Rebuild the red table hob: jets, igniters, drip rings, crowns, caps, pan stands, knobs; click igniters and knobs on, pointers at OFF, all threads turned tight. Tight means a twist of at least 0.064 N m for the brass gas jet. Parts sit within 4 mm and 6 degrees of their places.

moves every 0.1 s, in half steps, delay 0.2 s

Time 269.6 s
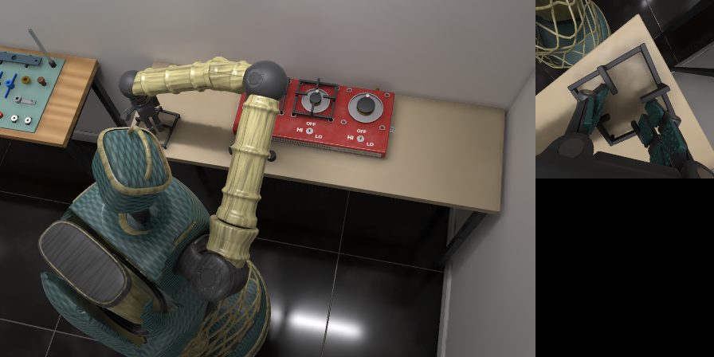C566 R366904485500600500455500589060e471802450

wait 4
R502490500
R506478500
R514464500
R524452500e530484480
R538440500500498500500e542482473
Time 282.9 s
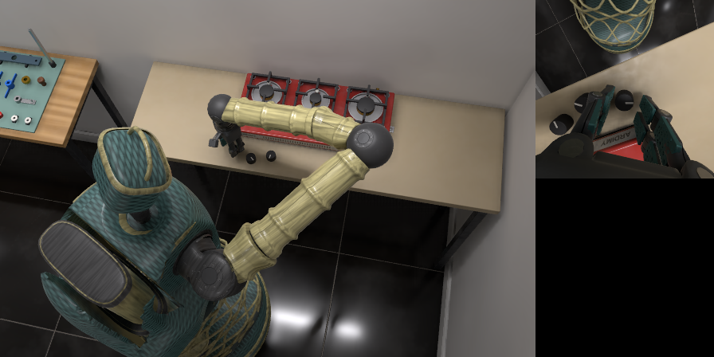C566 R435907460500600500438500578043e536812407

R500514500
hold
R500500500
R500500500500500500460
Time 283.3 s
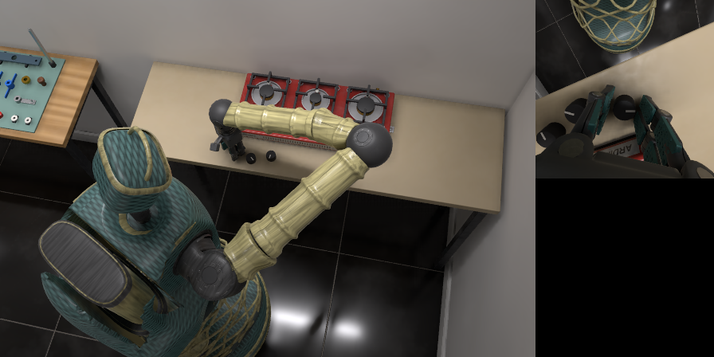C566 R435911460500600500438500578043e536814408

R500500500500500500460
R500500500500500500460
R498500500500500500468
hold
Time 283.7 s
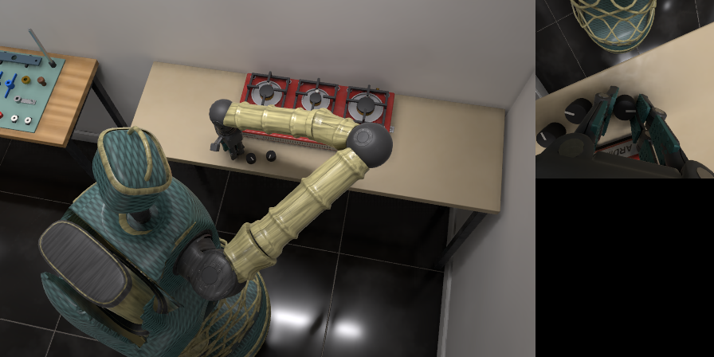C566 R435911460500600500438500578031e536814408

R500500500
hold
hold
hold
hold
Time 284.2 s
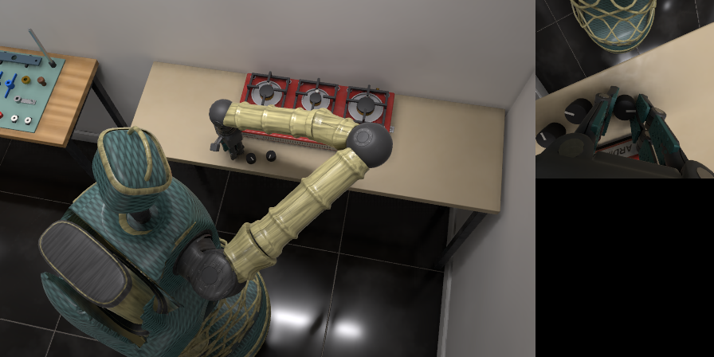C566 R435911460500600500438500578031e536814408

hold
R500492500
R500480500
R500466502500504500500
R504452504500508500500e500478484
R512438510500516500500e502472474
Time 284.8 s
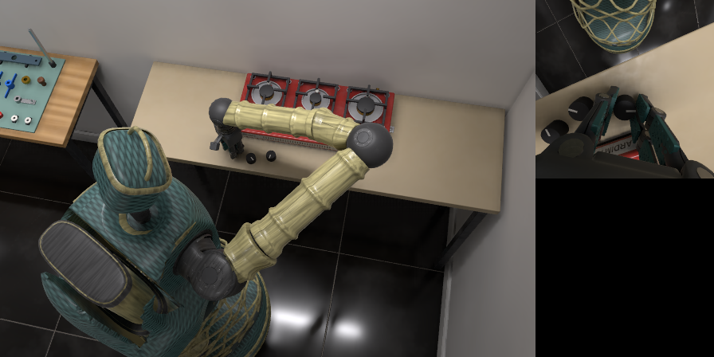C566 R435907460500600500439500579031e536812406

R520432518500528500500e500464468
R532434526498548500500e500460466
R544442537498566500500e500462466
R555458545500578498500e498466468
